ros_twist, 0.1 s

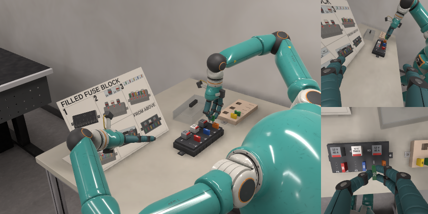R 428 -135 111, 9 -4 -100, 7 -100 5, 3, tips 0 -11 144, 12 9 146, -12 9 146. L 440 269 195, 18 -88 -44, -94 -29 19, 126, tips 0 75 145, 12 -74 147, -12 -74 147. Base. Camera -332 859 814, 64 -60 -47, -70 -72 -4

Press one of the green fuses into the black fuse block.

right_twist: {linear: {x: -0.015, y: 0.223, z: -0.003}, angular: {x: 0.00, y: 0.00, z: 0.00}}
right_gripper: {position: 0.000}
right_thumb: {thumb_x: 0.000, thumb_y: 0.000, thumb_z: 0.000}
right_index: {index_x: 0.000, index_y: 0.000, index_z: 0.000}
right_middle: {middle_x: 0.000, middle_y: 0.000, middle_z: 0.000}
left_twist: {linear: {x: 0.000, y: 0.000, z: 0.000}, angular: {x: 0.00, y: 0.00, z: 0.00}}
left_gripper: {position: 0.126}
left_thumb: {thumb_x: 0.000, thumb_y: 0.000, thumb_z: 0.000}
left_index: {index_x: 0.000, index_y: 0.000, index_z: 0.000}
left_middle: {middle_x: 0.000, middle_y: 0.000, middle_z: 0.000}
cmd_vel: {linear: {x: 0.000, y: 0.000}, angular: {z: 0.00}}
